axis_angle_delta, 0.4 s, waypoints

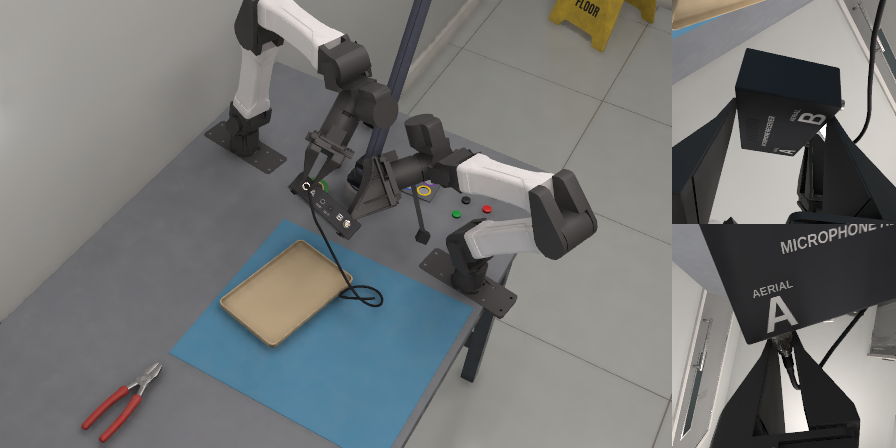R 245 22 225, 79 7 -60, -34 88 -34, 14. L 181 92 145, 81 -54 -21, 51 48 72, 74. Camera 1170 733 1395, -56 -38 -74, -62 79 6

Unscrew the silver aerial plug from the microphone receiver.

right position: -0.1 -0.1 0.2; rotation: 0.51 0.49 0.71 34.9; gripper: 0.4
left position: 0.0 -0.1 0.1; rotation: -0.84 -0.22 -0.49 0.4; gripper: 6.9
